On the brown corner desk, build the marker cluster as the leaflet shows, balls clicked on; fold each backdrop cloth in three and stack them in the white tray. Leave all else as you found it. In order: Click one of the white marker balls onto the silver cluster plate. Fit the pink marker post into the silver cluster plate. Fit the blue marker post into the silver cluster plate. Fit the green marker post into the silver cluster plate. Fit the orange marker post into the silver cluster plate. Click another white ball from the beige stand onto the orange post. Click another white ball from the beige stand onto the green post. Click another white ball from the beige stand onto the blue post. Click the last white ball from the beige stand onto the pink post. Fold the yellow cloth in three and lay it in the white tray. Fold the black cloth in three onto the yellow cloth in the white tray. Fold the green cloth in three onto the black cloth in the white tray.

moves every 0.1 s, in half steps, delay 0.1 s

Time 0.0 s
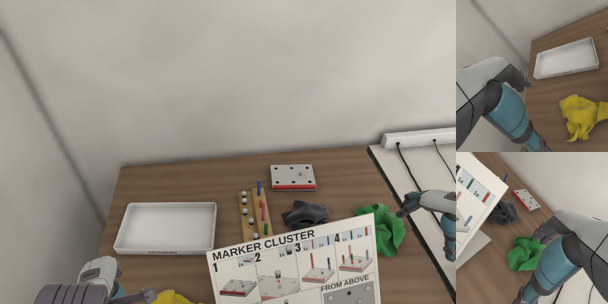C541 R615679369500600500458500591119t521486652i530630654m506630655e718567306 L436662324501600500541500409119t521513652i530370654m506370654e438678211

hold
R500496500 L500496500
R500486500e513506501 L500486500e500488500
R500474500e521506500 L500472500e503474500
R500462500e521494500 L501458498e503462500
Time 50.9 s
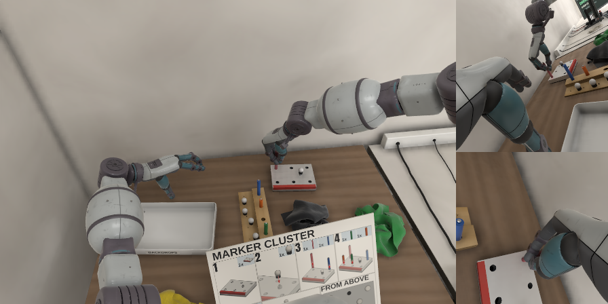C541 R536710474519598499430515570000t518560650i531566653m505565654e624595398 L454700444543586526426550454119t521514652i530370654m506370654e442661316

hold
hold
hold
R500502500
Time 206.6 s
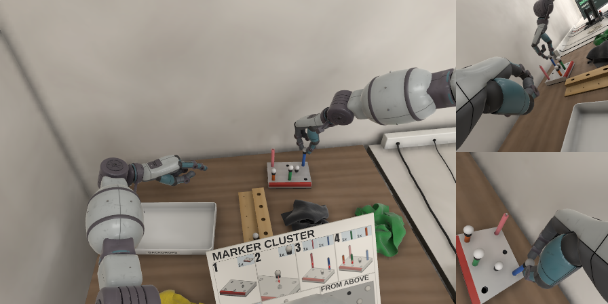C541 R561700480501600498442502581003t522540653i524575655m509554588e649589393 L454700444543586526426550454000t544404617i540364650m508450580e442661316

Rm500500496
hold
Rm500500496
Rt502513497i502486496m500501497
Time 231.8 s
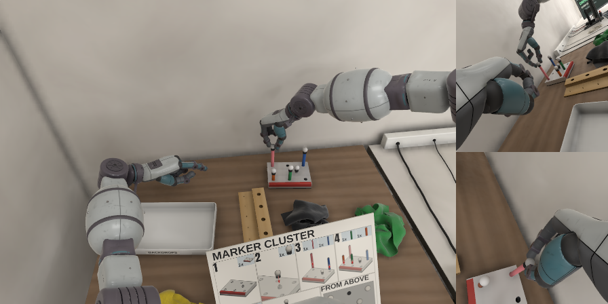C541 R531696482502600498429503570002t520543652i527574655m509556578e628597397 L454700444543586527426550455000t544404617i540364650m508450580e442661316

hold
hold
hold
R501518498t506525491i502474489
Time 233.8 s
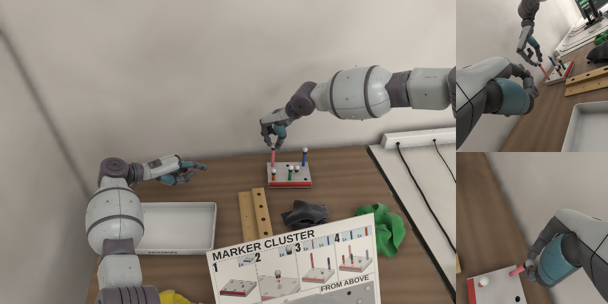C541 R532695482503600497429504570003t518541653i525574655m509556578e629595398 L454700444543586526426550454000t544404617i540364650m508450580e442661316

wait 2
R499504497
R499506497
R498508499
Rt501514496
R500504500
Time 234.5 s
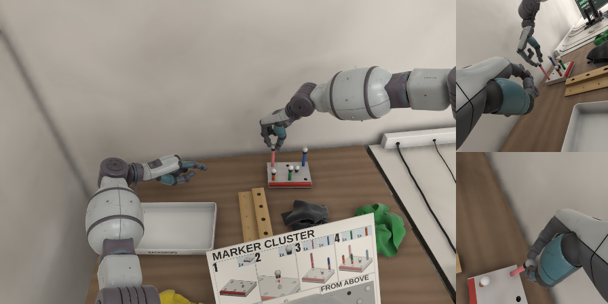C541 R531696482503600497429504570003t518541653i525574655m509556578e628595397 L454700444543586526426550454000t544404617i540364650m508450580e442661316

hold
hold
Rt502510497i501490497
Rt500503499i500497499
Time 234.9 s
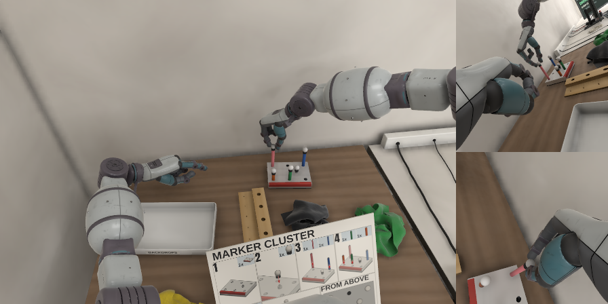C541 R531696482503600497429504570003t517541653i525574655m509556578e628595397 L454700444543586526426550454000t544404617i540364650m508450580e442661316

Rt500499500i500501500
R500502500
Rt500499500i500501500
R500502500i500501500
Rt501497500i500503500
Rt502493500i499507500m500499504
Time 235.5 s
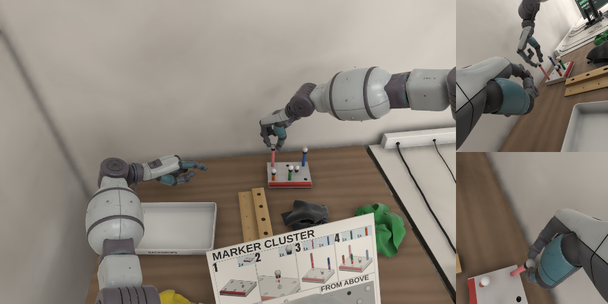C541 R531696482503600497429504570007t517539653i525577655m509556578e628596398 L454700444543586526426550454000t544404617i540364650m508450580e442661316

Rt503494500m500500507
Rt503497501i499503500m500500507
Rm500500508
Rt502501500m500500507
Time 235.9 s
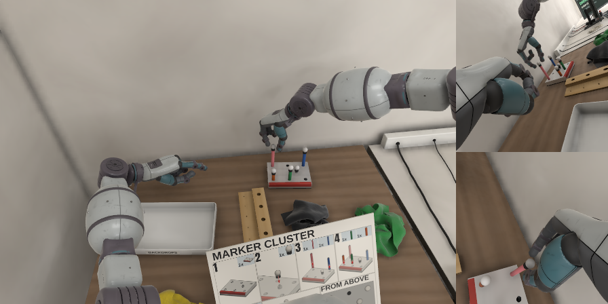C541 R531696482503600497429504570015t519533653i524583655m509555585e628596398 L454700444543586526426550454000t544404617i540364650m508450580e442661316

Ri499500500m500500503
Rm499500502
Rm499500502
hold
Rm500500501
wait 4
R500498500
hold
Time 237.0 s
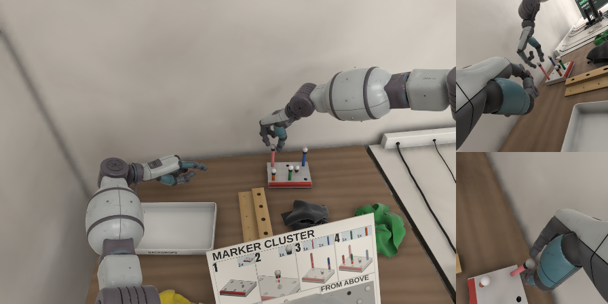C541 R531696482503600497429504570014t521534653i523583655m508555592e628596397 L454700444543586526426550454000t544404617i540364650m508450580e442661316

hold
hold
R500490500
R500478500
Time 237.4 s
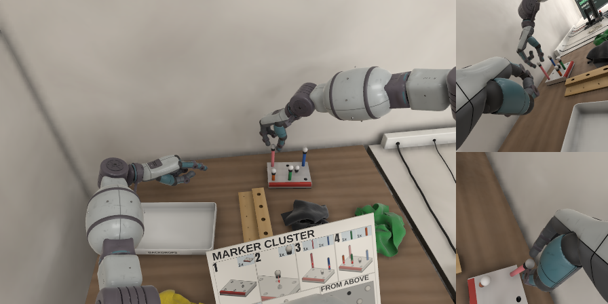C541 R531696482503600497429504570014t521534653i523583655m508555592e628595397 L454700444543586526426550454000t544404617i540364650m508450580e442661316

R500470500
R501472498
R500472500
R499472502
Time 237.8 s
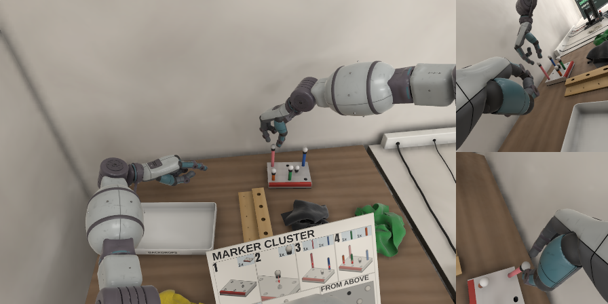C541 R531690482503600497429504570014t521534653i523583655m508555592e630593398 L454700444543586526426550454000t544404617i540364650m508450580e442661316

R499484502
R500496500
hold
hold
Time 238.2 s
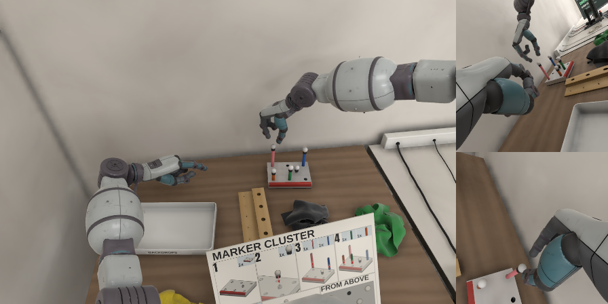C541 R531687482503600497429504570014t521534653i523583655m508555592e631591398 L454700444543586526426550454000t544404617i540364650m508450580e442661316

hold
Lt500508510i499501501m500501505
Lt496532528i495503503m500500527
Lt488577538i492505503m499468563
Lt484590525i492506503m498428565
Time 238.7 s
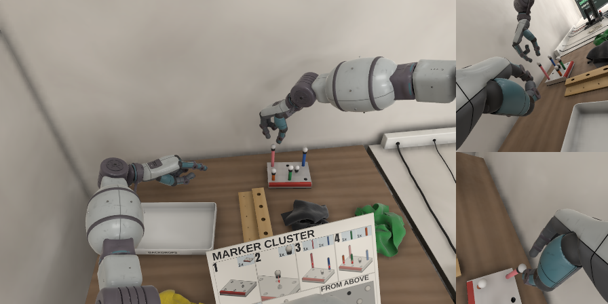C541 R531687482503600497429504570014t521534653i523583655m508555592e631591398 L454700444543586526426550454000t544415629i538364651m508452589e442661316

Lt483569507m499432541
Lt488539495m499459510
Lt493518496m500479500
hold
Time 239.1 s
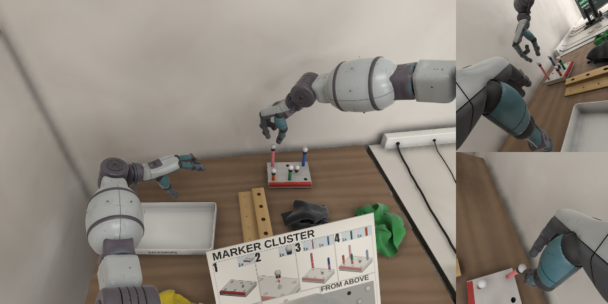C541 R531687482503600497429504570014t521534653i523583655m508555592e631591398 L454700444543586526426550454108t525505654i530370653m506382655e442661316

hold
Le494494499
Lm500499500e480484495
Le466474491
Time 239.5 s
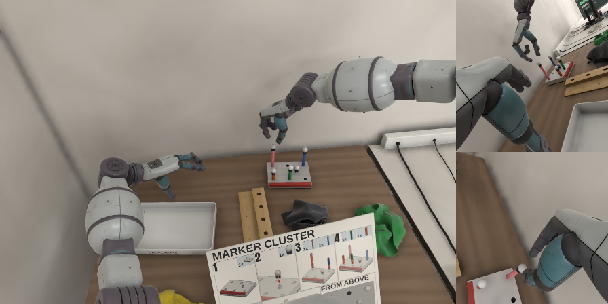C541 R531687482503600497429504570014t521534653i523583655m508555592e631591398 L454700444543586526426550454119t522513652i530370653m506370654e441661316

Le461472491
Le461470491
Le465468493
Le465466496
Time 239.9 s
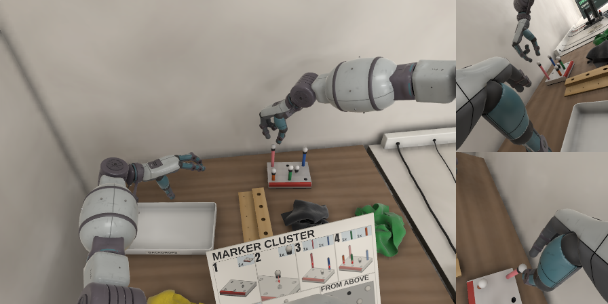C541 R531687482503600497428504570014t521534653i523583655m508555592e631591397 L454700444542587526426550454119t522514652i530370653m506370655e434655314

Le467466497
Le470466499
Le472464500
Le474464501
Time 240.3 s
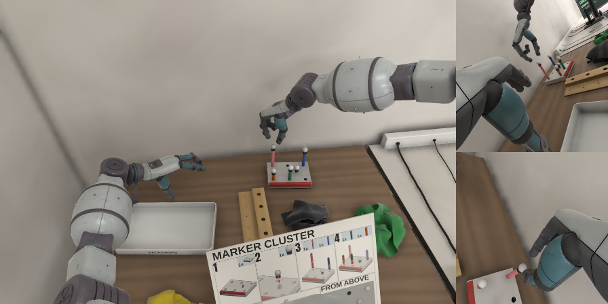C541 R531687482503600497429504570014t521534653i523583655m508555592e631591397 L454700444542587526426550454119t522514652i530370653m506370655e427648313

L499502497e477466503
L498500499e485478503
hold
hold
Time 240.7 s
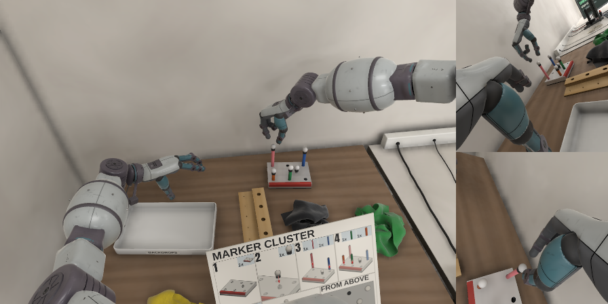C541 R531687482503600497429504570014t521534653i523583655m508555592e631591397 L454700444543587526426550454119t522514652i530370653m506370655e423642314

hold
R500498500
hold
hold
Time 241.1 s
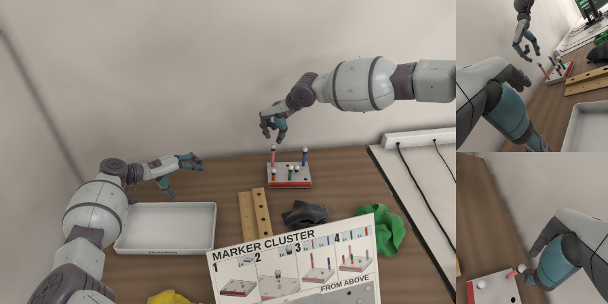C541 R531687482503600497429504570014t521534653i523583655m508555592e631591397 L454700444543587526426550454119t522514652i530370653m506370655e423642314

hold
hold
L494494487497496501500t500498501i500502501m500502500
L487486471495490501500t500494501i500505501
L477476449492484505500t500495501m500505500
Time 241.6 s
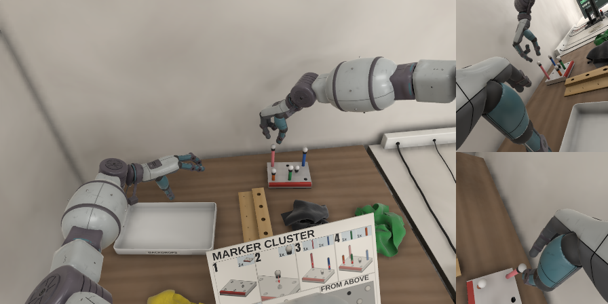C541 R531687482503600497429504570014t521534653i523583655m508555592e631591397 L453699443542587526427549452119t522513652i530371654m506371654e422642313

L472468437490482506500t500494501i500504500m500506500
L470464429490480506500i500503499e433456409
L470464429488480505500t499495500i500503498m500506500
L469466431488480505500t500493500i500503498m500507500
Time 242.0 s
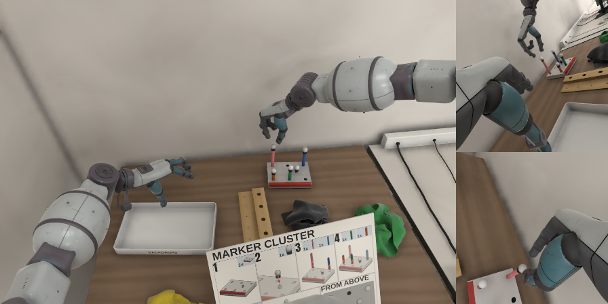C541 R531687482503600497428504570014t521534653i523583655m508555592e631591397 L447693430534591525432542439106t522506654i530382656m506377654e409636296

L471468432488480505500t500493499i500505499
L472472433488478505500t500494499m500507500
L473474431488478505500t500493500i500504500m500506500
L476484430488478500500t500496500i500504500m500505500e467440430
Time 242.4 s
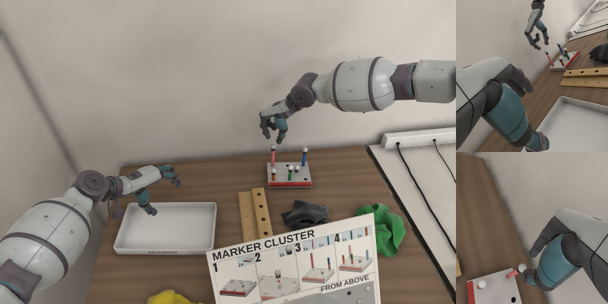C541 R531687482503600497429504570014t521534653i523583655m508555592e631591397 L441687416527594521442533426090t522497653i530387655m506386654e399624279

L478492431489476496500t500496500i500504500m500505500
L479500432488474493500t500497500i500504500m500505500
L481504433488474493500t500497500i500505500m500505500
L483506434490474494500t500497500m500505500
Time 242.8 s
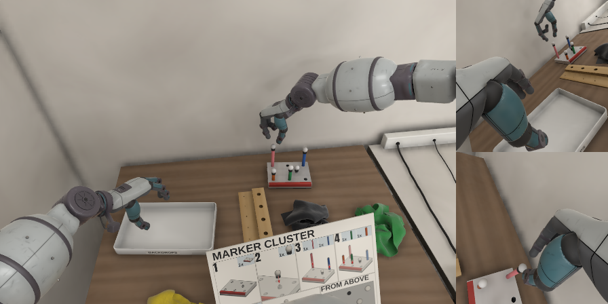C541 R531687482503600497429504570014t521534653i523583655m508555592e631591397 L437686403525595518455528416080t522492653i530392655m506391654e393613264

L484506433490474494500t500497500i500505500m500505500
L484506433490474494500t500497500i500505500m500505500
L484506433488474493500t500496500i500505500m500505500
L483506434488474493500t500496500i500504500m500504500
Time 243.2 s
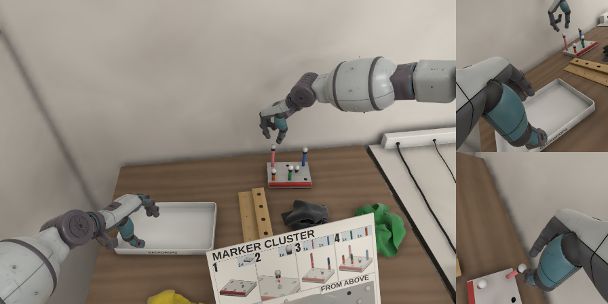C541 R531687482503600497428504570014t521534653i523583655m508555592e631591397 L433687387527595516475522406070t522488653i530399655m506398655e391603251

L483508434490472494500t500496500i500504500m500504500
L484508433490472494500t500496500
L484506433488474493500t500496500i500504500m500504500
L483506434488474493500t500496500
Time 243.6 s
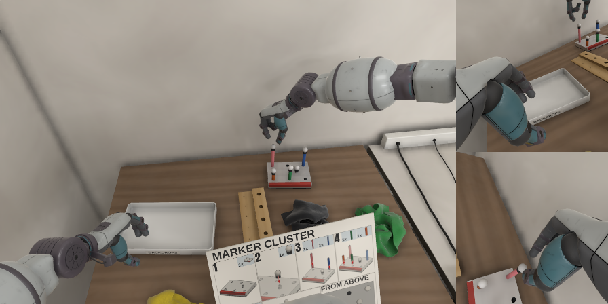C541 R531687482503600497428504570014t521534653i523583655m508555592e631591397 L430689375528595514493516402061t522484653i530403655m506402655e390594240

L484508433488474493500t500496500i500504500m500504500
L484508433490472494500t500496500
L482506432490472494500t500496500i500504500m500504500
L484506433488474493500t500495500
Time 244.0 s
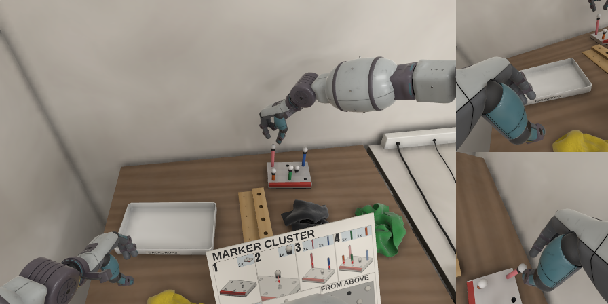C541 R531687482503600497429504570014t521534653i523583655m508555592e631591397 L426690359530595512515507401051t522479653i530407655m506407654e391585231

L484508433488474493500i500503500
L487510435488472493500t500487498i500509499m500505499
L493514433488474493500t499498500i500503500m500503500
L500520433490476494500t500498500i500502500m500501500e511480465
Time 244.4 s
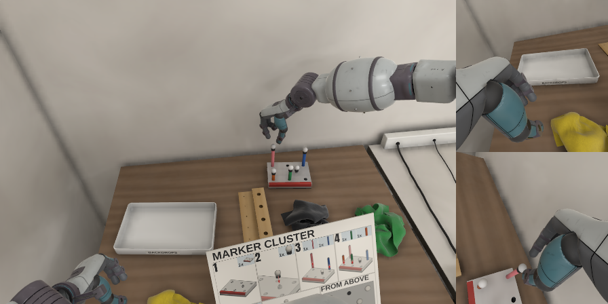C541 R531687482503600497429504570014t521534653i523583655m508555592e631591397 L423692345533594510534498406036t522470653i530414654m506412654e393576223

L508528431491478495500t500496500i500503500m500502500e512492463
L519532432494482494500t500500501i500499500m500501500
L523536433494482494500t500498500i500501500
L528540433494482494500t500502500i500499500m499501500
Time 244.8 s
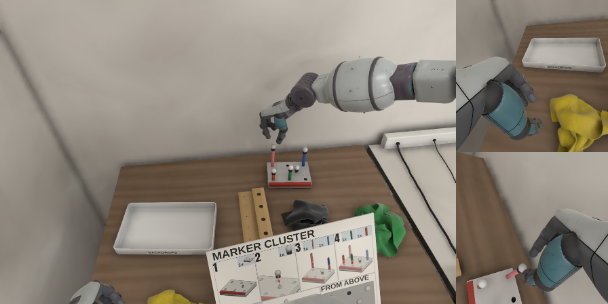C541 R531687482503600497429504570014t521534653i523583655m508555592e631591397 L425698331535593510548492412034t522469653i529415654m506413654e396574216

L529540436494484494500t500500499
L525532445496486495500m500501500
L519524460498490496500
L509512480
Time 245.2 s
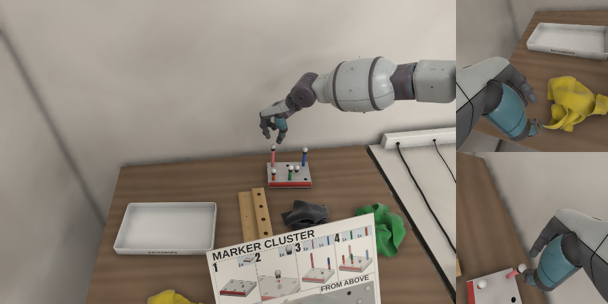C541 R531687482503600497429504570014t521534653i523583655m508555592e631591397 L430705319537592512557487419034t522469653i530415654m506414654e397574210

L501506494498498499500
hold
L500500500
L500500500
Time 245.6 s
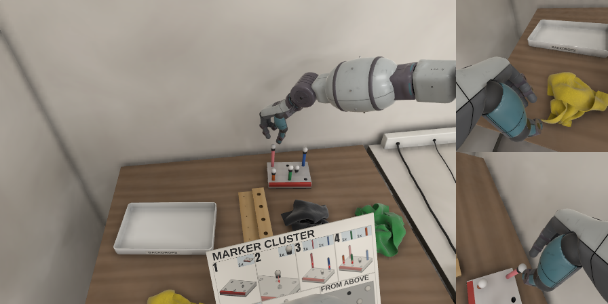C541 R531687482503600497429504570014t521534653i523583655m508555592e631591397 L431706317538592512558486420034t522469653i530415654m506414654e398575210

L503506499
L506516501
L510526503
L511534504
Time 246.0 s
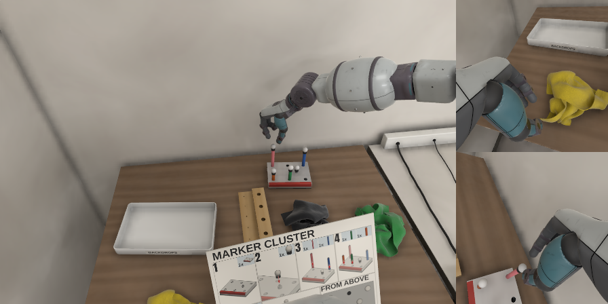C541 R531687482503600497429504570014t521534653i523583655m508555592e631591397 L432707317538592511558486420034t522469653i530415654m506414654e397576210

L512538503
L514536504
L514536504
L514534504
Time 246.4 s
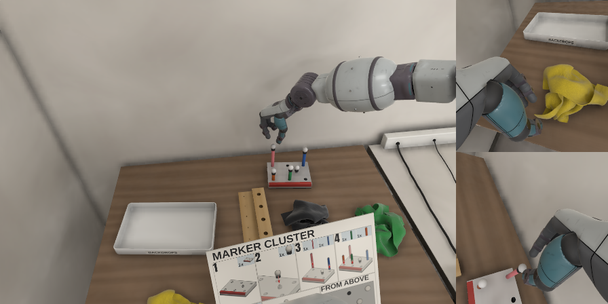C541 R531687482503600497429504570014t521534653i523583655m508555592e631591397 L435715318538592511558486420034t522469653i530415654m506414654e395581215

L511528502
L509520501
L504512500
hold
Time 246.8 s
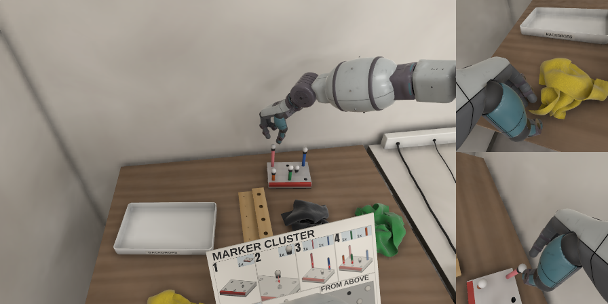C541 R531687482503600497429504570014t521534653i523583655m508555592e631591397 L437721319538592512558486420034t522469653i530415654m506414654e394585220

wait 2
Lt500498500i500503500m500503500
Lt500497500i500504500m500504500
Li500504500m500504500
Lt500498500i500505500m500504500
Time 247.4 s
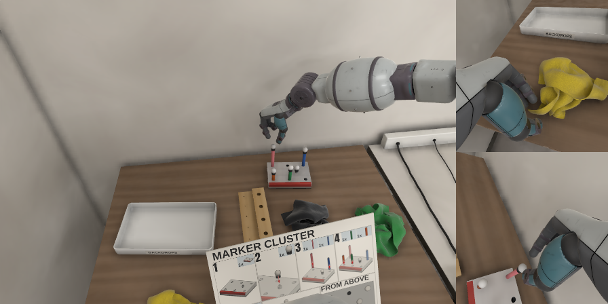C541 R531687482503600497429504570014t521534653i523583655m508555592e631591397 L437721319538592511558486420030t522468653i529417654m506417654e393585221

Lt500498500i500504500m500504500
Lt500498500i500505500m500504500
Lt500497500i500505500m500504500
Li500505500m500504500
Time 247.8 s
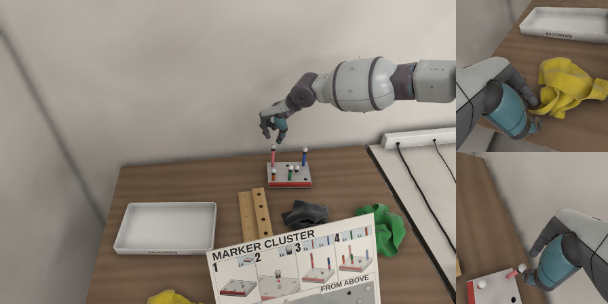C541 R531687482503600497429504570014t521534653i523583655m508555592e631591397 L437721319538592511558486420022t522465653i529423655m506422654e393585221

Lt499497500i500505500m500504500
Lt499497500i500505500m500504500
Lt500497500i500505500m500504500
Lt500497501i500505500m500505500
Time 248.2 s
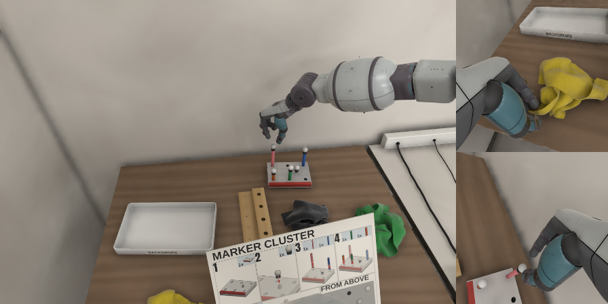C541 R531687482503600497429504570014t521534653i523583655m508555592e631591397 L437721319538592511558486420013t521462653i529429655m506427654e393585221

Lt500497501i500505500m500505500
Lt500496500i500506500m500505500
Lt500494500i500506499m500505500
Lt500494500m500505500
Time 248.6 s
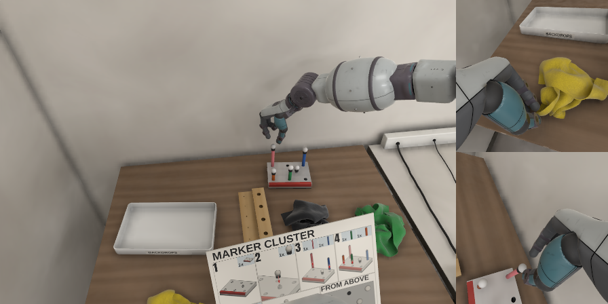C541 R531687482503600497429504570014t521534653i523583655m508555592e631591397 L437721319538592511558486420004t521458654i529435655m506433654e393585221

Lt500494500m500505500
Lt500493499
Lt501493498i500504499m500501499
Lt502484495i500511496m500504497
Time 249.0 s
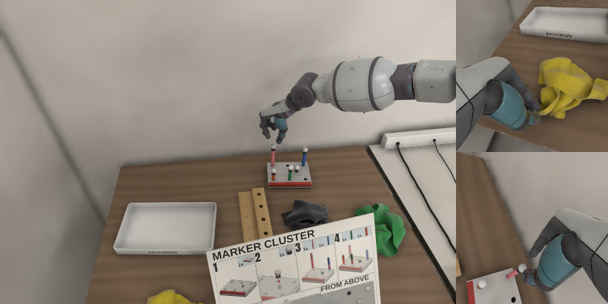C541 R531687482503600497429504570014t521534653i523583655m508555592e631591397 L437721319538592511558486420000t521455654i530436655m506438655e393585221

Lt503476491i499517493m500507496
Lt503473490i499519492m501508496
hold
Li496516493m501506497
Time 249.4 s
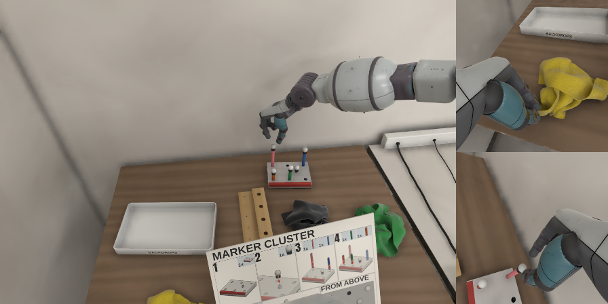C541 R531687482503600497429504570014t521534653i523583655m508555592e631591397 L437721319538592511558486420000t521453653i533438655m506440653e393585221

Lt503478491i493509496
hold
Li497513494
Lm501510495
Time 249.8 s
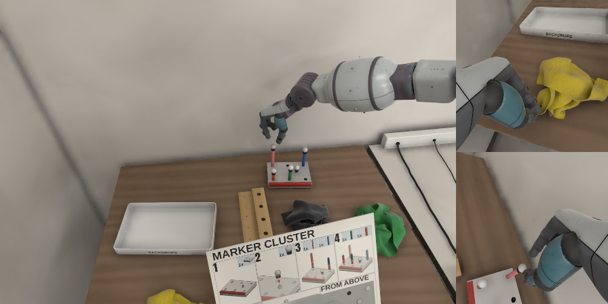C541 R531687482503600497428504570014t521534653i523583655m508555592e631591397 L437721319538592512558486420000t518449652i530441654m506436655e393585221

hold
hold
Lm500510495
hold
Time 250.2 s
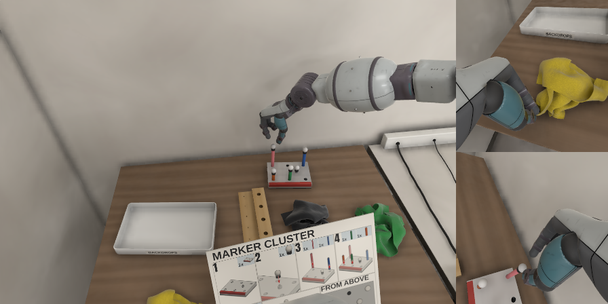C541 R531687482503600497429504570014t521534653i523583655m508555592e631591397 L437721319538592512558486420000t515450652i526442653m506436656e393585221

hold
hold
hold
Lt510477492
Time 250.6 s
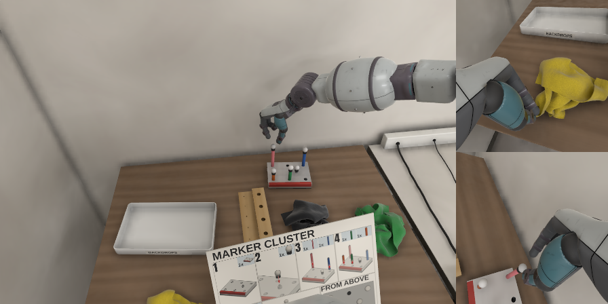C541 R531687482503600497429504570014t521534653i523583655m508555592e631591397 L437721318538592512558486420000t514450652i527444652m505436656e393585221

hold
hold
hold
hold
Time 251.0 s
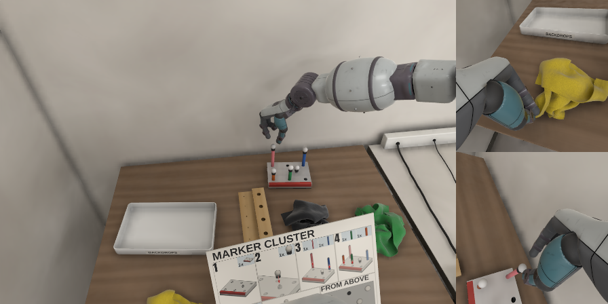C541 R531687482503600497429504570014t521534653i523583655m508555592e631591397 L437721319538592512558486420000t513449652i527444652m505435657e393585221

L499490502m502512494
L500478504
L498462508
L498452511
